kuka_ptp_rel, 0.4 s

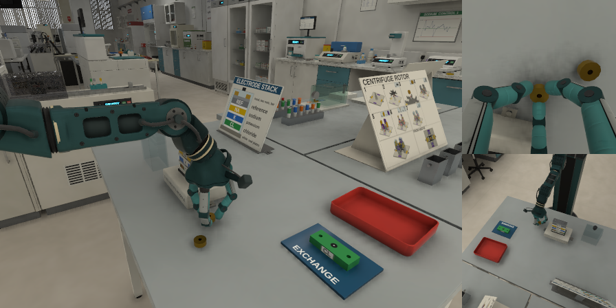R joints -5 16 71 -10 -49 -164, 534 27 21, -1 1 -100, -99 12 1, 20, tips 0 -18 152, 15 9 151, -16 9 151. Torso joints 835. Base. Camera 343 -419 385, 44 80 -41, 88 -48 0

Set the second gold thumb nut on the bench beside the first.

PTP_REL {A1 -0.11, A2 0.17, A3 -1.25, A4 -0.25, A5 1.03, A6 0.39}
GRIP(4.9)
